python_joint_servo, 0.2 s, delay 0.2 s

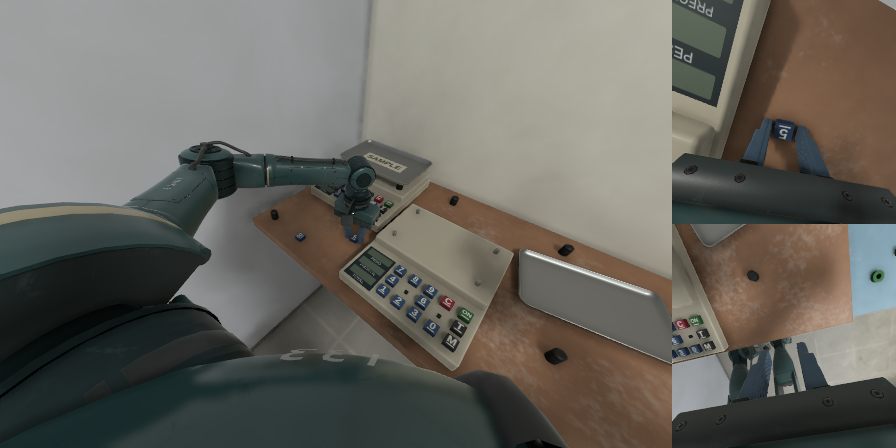R joints 94 71 -75 134 -76 102 76, 312 -260 213, 1 0 -100, -19 -98 0, 34. L joints 74 45 -88 89 80 -81 43, 497 241 17, -1 -1 -100, 1 100 -1, 32. Torso joints 384. Base. Camera 98 45 495, 60 39 -70, 55 -84 0
right.servo_j([1.637, 1.241, -1.308, 2.338, -1.330, 1.783, 1.321])
right.gripper.move(0.034)
left.servo_j([1.297, 0.790, -1.534, 1.547, 1.397, -1.411, 0.759])
left.gripper.move(0.032)
torso.move(0.384)
base.move(0.000, 0.000, 0.000)

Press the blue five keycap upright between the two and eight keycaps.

left.gripper.move(0.010)
